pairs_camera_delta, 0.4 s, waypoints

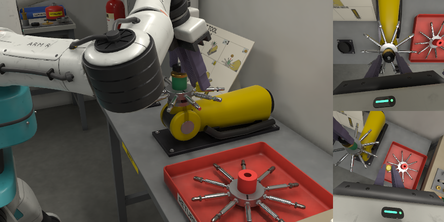R 77 -67 810, 35 70 61, 60 33 -73, 20. L 37 -132 1016, 3 90 44, 51 36 -78, 51. Camera 581, -3 -90 -44

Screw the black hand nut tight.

R: position x=+0 y=+0 z=+0 grip=-20 | L: position x=+0 y=+0 z=+0 rotation rx=-1.4 ry=-46.2 rz=-22.6
